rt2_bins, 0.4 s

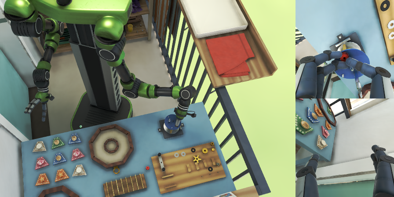R 391 -169 153, 99 7 -14, 16 -26 95, 126, tips 0 -75 146, 12 74 147, -12 74 147. L 165 636 106, 1 0 -100, 100 -8 1, 0, tips 0 11 126, 12 -15 133, -12 2 128. Base. Camera 851 584 1674, -44 -9 -89, -27 96 3

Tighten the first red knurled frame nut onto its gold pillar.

0 128 128 128 128 128 128 0 128 128 128 128 128 128 128 128 128 128 128 128 128 128 128 238 128 136 130 128 111 136 128 127 126 128 128 128
